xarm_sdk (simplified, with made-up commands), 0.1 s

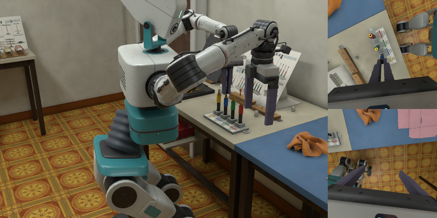R 306 -405 243, 0 0 -100, 0 -100 0, 128. L 398 60 143, 0 0 -100, -100 1 0, 10. Base. Camera -241 -1393 718, 22 90 -39, 97 -24 -2
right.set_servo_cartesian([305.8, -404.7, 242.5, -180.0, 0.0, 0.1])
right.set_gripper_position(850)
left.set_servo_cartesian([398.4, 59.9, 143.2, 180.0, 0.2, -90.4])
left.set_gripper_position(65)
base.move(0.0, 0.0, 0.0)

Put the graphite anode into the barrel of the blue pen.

right.set_servo_cartesian([305.8, -404.5, 242.4, -180.0, 0.0, 0.1])
left.set_servo_cartesian([398.4, 60.0, 135.7, 180.0, 0.2, -90.4])
left.set_gripper_position(0)
